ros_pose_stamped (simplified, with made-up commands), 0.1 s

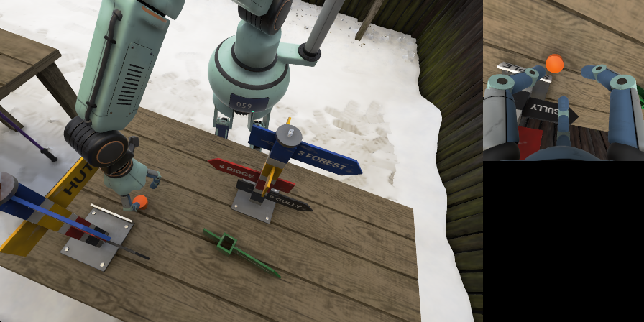R 443 -309 129, -3 1 -100, 49 87 0, 60, tips 0 -38 147, 33 19 147, -33 19 147. Base. Camera 674 -98 727, -51 10 -86, -1 99 13
pose: {position: {x: 0.4428, y: -0.3095, z: 0.1286}, orientation: {x: -0.252, y: -0.968, z: -0.003, w: 0.015}}
gripper: {position: 0.0597}
thumb: {thumb_x: 0.0000, thumb_y: -0.0379, thumb_z: 0.1467}
index: {index_x: 0.0326, index_y: 0.0187, index_z: 0.1466}
middle: {middle_x: -0.0330, middle_y: 0.0188, middle_z: 0.1467}
base: {forward: 0.0000, left: 0.0000, turn_left: 0.000}

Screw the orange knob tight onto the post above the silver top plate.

pose: {position: {x: 0.4442, y: -0.3308, z: 0.1116}, orientation: {x: -0.257, y: -0.967, z: 0.003, w: -0.002}}
gripper: {position: 0.0595}
thumb: {thumb_x: 0.0000, thumb_y: -0.0377, thumb_z: 0.1470}
index: {index_x: 0.0329, index_y: 0.0188, index_z: 0.1467}
middle: {middle_x: -0.0329, middle_y: 0.0187, middle_z: 0.1470}
